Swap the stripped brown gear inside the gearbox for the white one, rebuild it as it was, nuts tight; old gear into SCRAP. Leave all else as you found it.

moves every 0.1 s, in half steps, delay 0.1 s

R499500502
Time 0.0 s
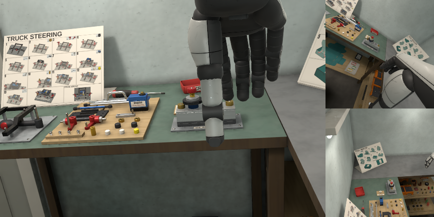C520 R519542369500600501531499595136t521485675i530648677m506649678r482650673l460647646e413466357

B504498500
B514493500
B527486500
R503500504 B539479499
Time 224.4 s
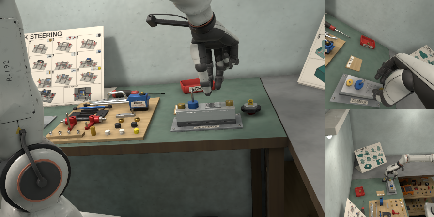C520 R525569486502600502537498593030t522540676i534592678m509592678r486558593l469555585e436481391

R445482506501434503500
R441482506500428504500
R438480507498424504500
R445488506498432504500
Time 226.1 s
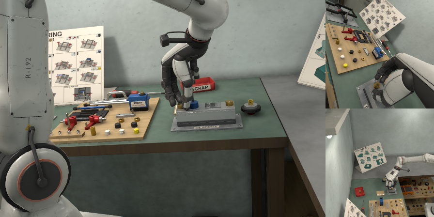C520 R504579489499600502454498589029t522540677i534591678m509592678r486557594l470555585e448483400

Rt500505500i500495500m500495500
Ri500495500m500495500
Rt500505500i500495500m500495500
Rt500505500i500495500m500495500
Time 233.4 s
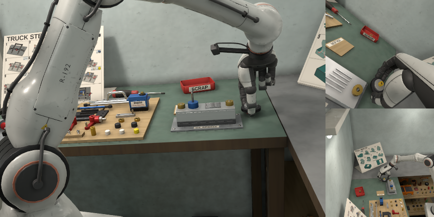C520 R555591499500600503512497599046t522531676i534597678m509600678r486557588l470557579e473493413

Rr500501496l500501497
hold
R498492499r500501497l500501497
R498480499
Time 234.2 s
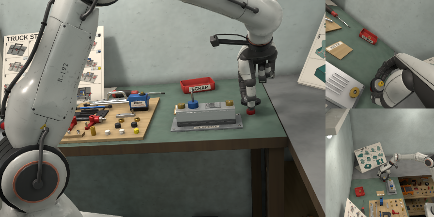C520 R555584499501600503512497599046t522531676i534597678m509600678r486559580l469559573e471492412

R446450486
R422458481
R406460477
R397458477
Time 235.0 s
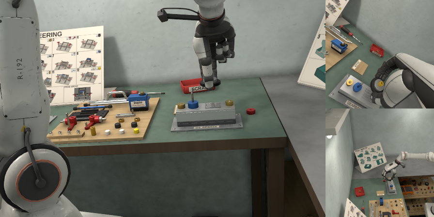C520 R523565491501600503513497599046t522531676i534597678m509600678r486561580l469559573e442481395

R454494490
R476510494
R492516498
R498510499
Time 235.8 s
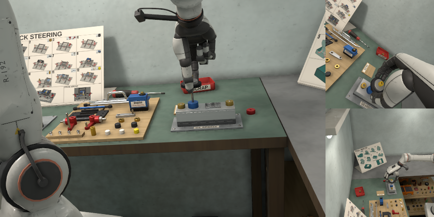C520 R512565488500600503512497599046t522531676i534597678m509600678r486561580l469559573e434481390

R502510501
R500508500
R499504497
hold
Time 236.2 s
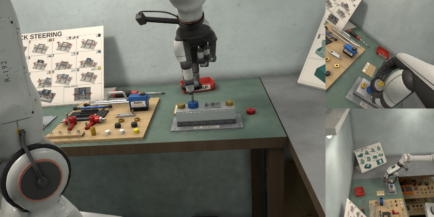C520 R512567489500600503512497599046t522531676i534597678m509600678r486561580l469559573e435481390

hold
hold
R498508499
R498518499
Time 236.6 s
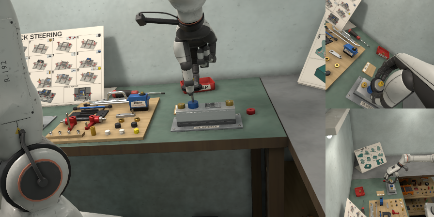C520 R512567489500600503512497599046t522531676i534597678m509600678r486561580l469559573e435481390

R500522500
R500522500
R500524500
R498526499
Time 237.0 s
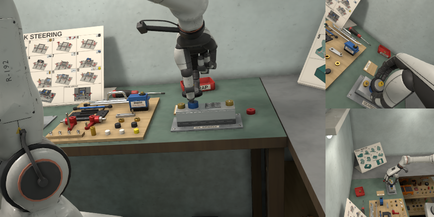C520 R512573489500600502512498599046t522531676i534597678m509600678r486561580l469559573e436481391

R498520499
R501514498
R501506498
hold
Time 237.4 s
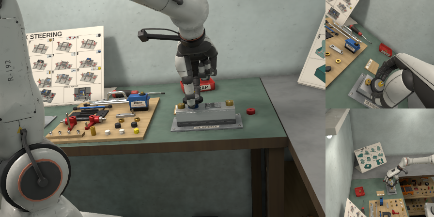C520 R512577489500600502512498599046t522531676i534597678m509600678r486561580l469559573e437481392

hold
Rt501512498i499495499m500494498
Rt500504500i500498500m500498500
Rt500499500i500501500m500501500
Rt500499500i500501500m500501500
Rt500499500i500502500m500502500
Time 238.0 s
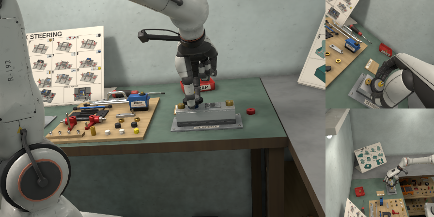C520 R512577489500600503512497599048t522530677i534598678m509601678r486561580l469559573e437481392

Rt500498500i500502500m500502500
Rt500496500i500504500m500504500
R498500499t500497500r500500501l500500501
Rt500500499i500504500r500498506l500498505
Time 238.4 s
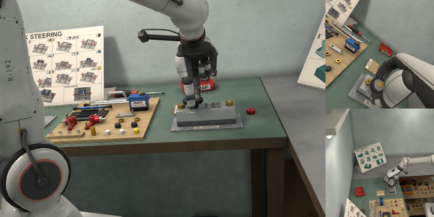C520 R512577489500600503512497599052t521528677i534601678m509603678r486561580l469559573e437481392

Rt500501500r500498505l500498504
R500496500t500501500r500496506l501498508
R500482500r500497505
R500470500r500498505l501499506
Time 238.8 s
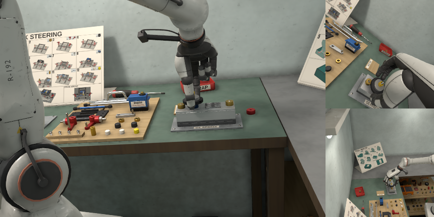C520 R512577489500600503512497599057t521527677i534605678m509606678r486558586l469556578e437481392

R501464498
R499468497r500500503
R500480500r500501502
R500494500r500501502
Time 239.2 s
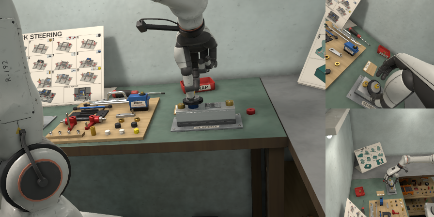C520 R512570489500600503512497599057t522527677i534605678m509606678r486556592l470555584e435481391

hold
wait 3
Rt500499500i500503500m500499499
Rt499490502i497513502m499486493
Rt500475502i494528502m498469471
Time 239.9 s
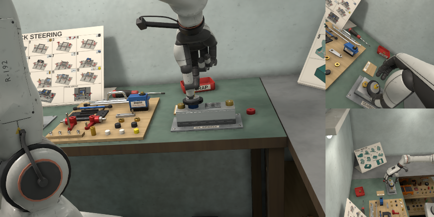C520 R512569489500600503512497599057t522527677i534606678m509605678r486557593l470555584e435481391

Rt500466499i492529500m499461445
Rt501470497i492527496m502475441
Rt500482497i494515496m502492465
Rm501499487
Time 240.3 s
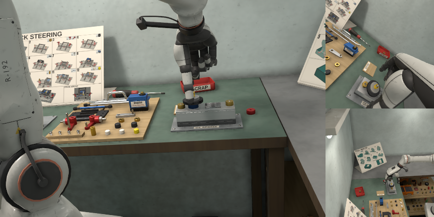C520 R512569489500600503512497599089t521491677i525641679m508562620r486557593l470555584e435481391

Rm500500496
hold
R506496501t500505502i499495502
R517492502t500511502i499489502
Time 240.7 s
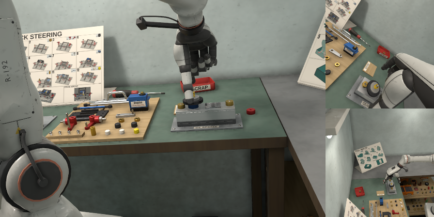C520 R512569489500600503512497599099t521484675i522649676m509562606r486557593l470555584e435481391

R538500504t500515501i500490501
R559516508t500511500i500489500
R575530511i500489500
R581534512i500488500
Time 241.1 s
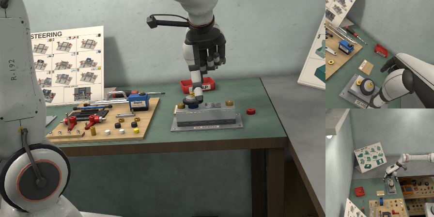C520 R520570490500600502512498599078t521499679i521635678m509562606r486557593l470555584e441481395

R583534513t500502498i500488500
R583532513t500509500i500488500
R583534513t500512500i500488495
R584534511t500512500i500488488
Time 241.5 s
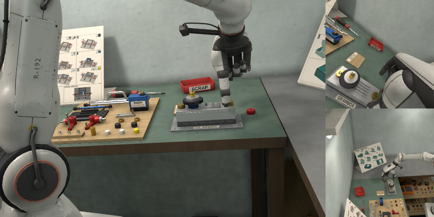C520 R538578493499600502512498599064t522504677i521618678m509562606r486557593l470555584e457485404

R578534510t500499500i502488480
R567536509i502490485
R546534508i502490492
R521532504t500504500i499502502
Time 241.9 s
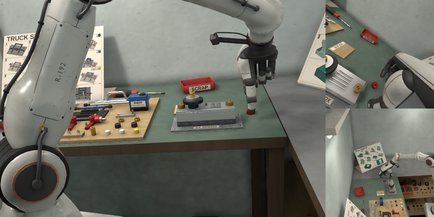C520 R556586496499600502512498599050t522509677i523600658m509562606r486557593l470555584e472492411

R503520499t500513499i500499498m500500497r500501498l500500498
R496508498t500514496i501495499m500500499r500500501l501500500
Rt501514488m500500501l500500501
Rt502516479
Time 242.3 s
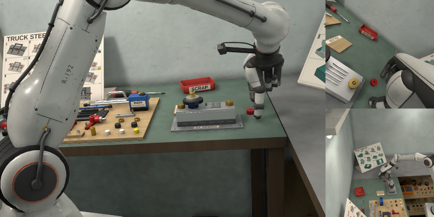C520 R559591496500600503512497599038t522520675i524596656m509562604r486557593l470556583e475494412

hold
Rt501508491
Rt501506498
Rt498497504i500496499m500500499r500501499l501500499
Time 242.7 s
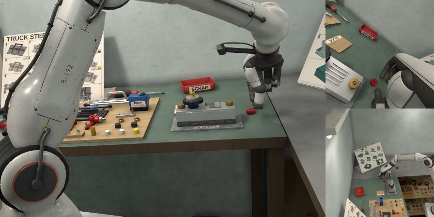C520 R559591496500600503512497599020t524536655i525593657m509562605r486557594l469555585e475494412

Rt499495500i500499500m499500500l501500500
R495504504t501501499i500501500m500500501
R489512512t502506498m500500501r499500500
R486520513
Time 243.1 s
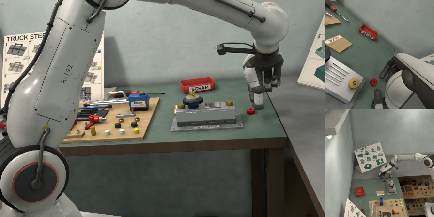C520 R558592497500600503512497599020t523535655i525592657m508562605r486557593l470556585e475494413

R490522506
R495522502
R498520499
R498514499
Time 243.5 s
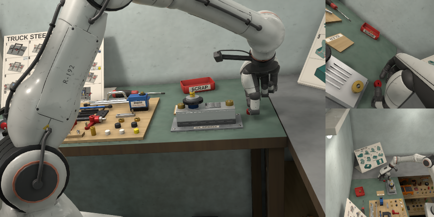C520 R557597499500600502512498599015t525541655i525593657m509562606r486557593l470556585e475495414

hold
Rt500499500i500499500
Rt500502499i500497499m500500498r500500498l500500498
Rt500505498i501494498m500499495r500500496l501500496
